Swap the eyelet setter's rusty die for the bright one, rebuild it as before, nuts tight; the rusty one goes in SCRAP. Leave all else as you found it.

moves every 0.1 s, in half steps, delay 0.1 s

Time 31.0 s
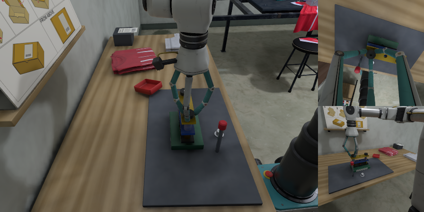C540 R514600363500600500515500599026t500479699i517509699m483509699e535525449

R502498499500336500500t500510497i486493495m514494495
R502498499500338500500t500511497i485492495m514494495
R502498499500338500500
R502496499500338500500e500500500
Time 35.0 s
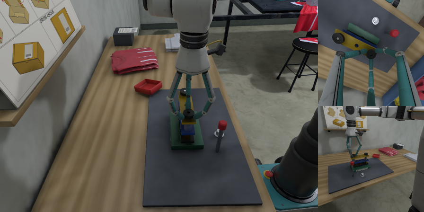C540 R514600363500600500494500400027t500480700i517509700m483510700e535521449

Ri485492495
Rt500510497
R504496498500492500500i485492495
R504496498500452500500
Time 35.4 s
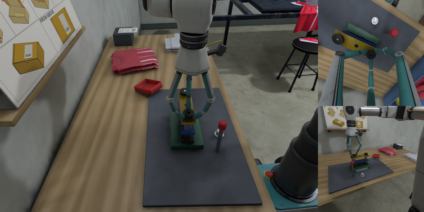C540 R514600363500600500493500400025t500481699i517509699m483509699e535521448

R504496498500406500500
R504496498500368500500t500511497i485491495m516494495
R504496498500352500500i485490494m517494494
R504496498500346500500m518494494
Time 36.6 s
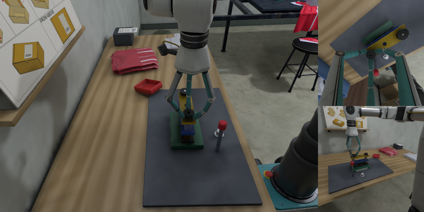C540 R514600362500600500585500553025t500480699i516509699m483509699e535524449

R504494498500342500500
R504494498500342500500
R502492499500342500500
R502492499500342500500
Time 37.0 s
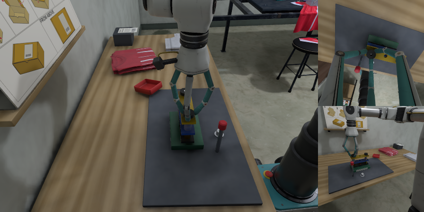C540 R514600362500600500504500600025t500481699i517509699m484510699e535526449

R502492499500342500500
R502490499500342500500
R502494499500342500500i482492494m515493495
R502496499500342500500e500498500
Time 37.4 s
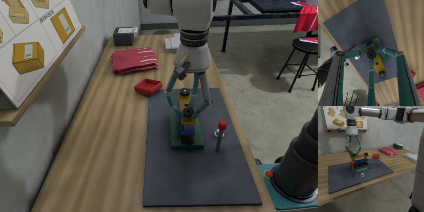C540 R514599363500600500426500568025t500481699i518509699m485511699e535526449

R502498499500350500500
R502498499500390500500
hold
R501498497500474500500
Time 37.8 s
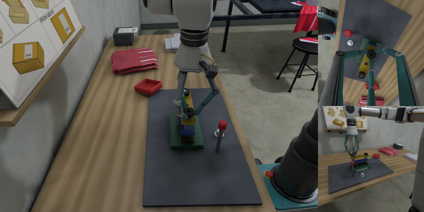C540 R514599363500600500401500511025t500481699i518509699m485511699e535526449

hold
Ri481492494m514492495
hold
hold
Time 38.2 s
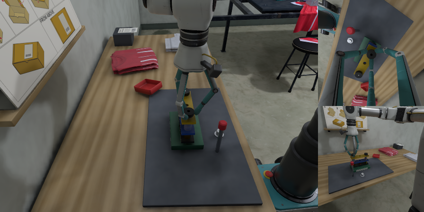C540 R514599363500600500400500504025t500481699i517509699m485510699e535526449

R504476498
R499456494500508500500
R485440472500544500500
R466442443500586500500
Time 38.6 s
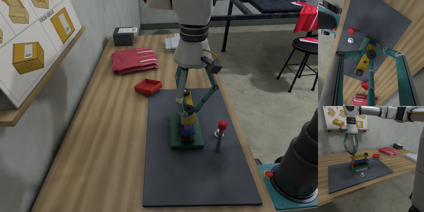C540 R514595362500600500400500506025t500481699i517509699m484510699e535525449

R448458414500618500500
R434476394500634500500
R430490385501638502500
R427498384501640502500
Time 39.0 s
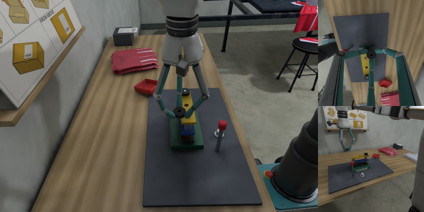C540 R506589349501600500422501563025t500481699i517510699m484510699e534521436

R428508386501640502500
R434526394501642502500
R452562423499642503500
R474596455500642504500
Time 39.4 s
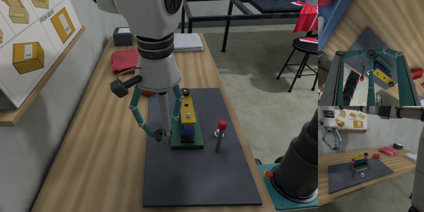C540 R494591332502600500488500599025t500481699i517509699m484510699e535521413

R490622483500640504500
R498634496501640502500
R502634499501642502500
R504628498501642502500
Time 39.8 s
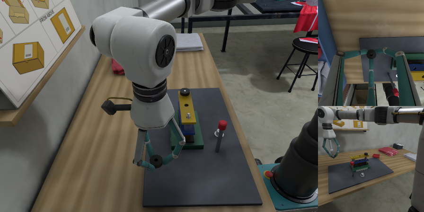C540 R492610328501600500560500580025t500481699i517509699m484510699e537530405

R502608499501642502500
R502584499499634503500
R504554498498598501500
R504530500
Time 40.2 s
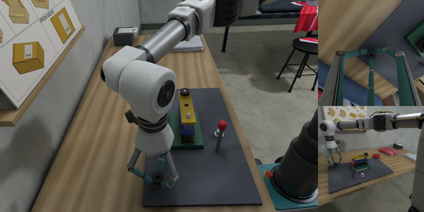C540 R492627328500600500599500516025t500481699i517509699m484510699e538540404

R503514501500524500500
hold
Rt501510497i481493494m515493495
hold
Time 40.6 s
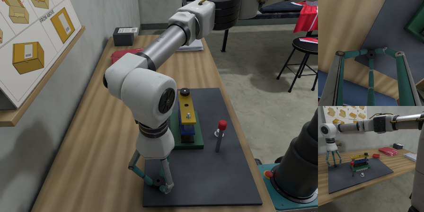C540 R492630328500600500600500500025t500481699i517510699m484510699e538542404

hold
Rt500505499i491496497m508497498
R502500499t500499500i500499500m501500500
Ri501500500m499500500
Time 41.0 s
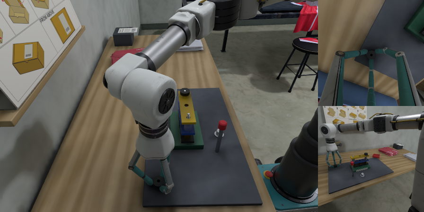C540 R492630328500600500600500500026t500481699i517510699m484511699e538542404

R502494499t500498500i501500500m499501500
R502472499t500498500i502501500m499501500
R504444498t500497500i502501500m498501500
R504406505500504500500t500494500i505503500m494503500
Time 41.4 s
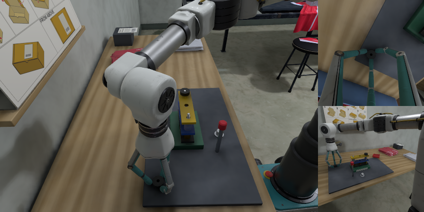C540 R492628328500600500600500500031t500478699i520511700m482512700e538542404

R509378514500512500500t500497501i502501500m497501500
R515366533500526500500t500498501i501501500m498500500
R524368555500542500500
R532384582500562500500
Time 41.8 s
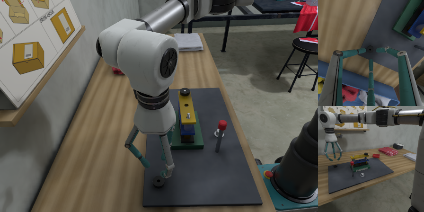C540 R493608332500600499599500488039t500474700i522513700m478513700e535530412

R541404605500580500500
R547432624502594499500e493452640
R553454634501602497500
R555476640501606497500
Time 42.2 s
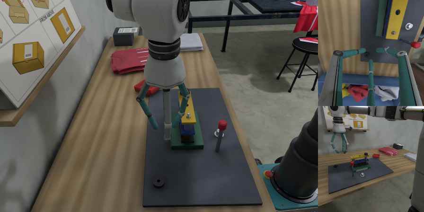C540 R498596348499600499587501451039t500474700i522513700m478513700e533523428

R558488641501610497500
R556496642501610497500
R555496640501610497500
R553498632501604497500
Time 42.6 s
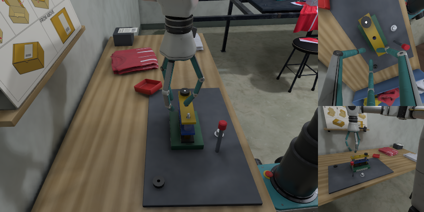C540 R507594370499600499544500410039t500474700i522513700m478513700e536520452

R548500616501592497500
R535504583501566497500
R520508548502540499500
R509508520502520499500
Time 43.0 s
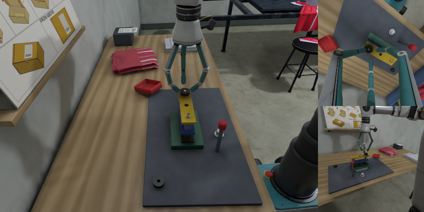C540 R514594388499600499499499400039t500474700i522513700m478513700e542519471

hold
hold
hold
hold
R504510498500510500500
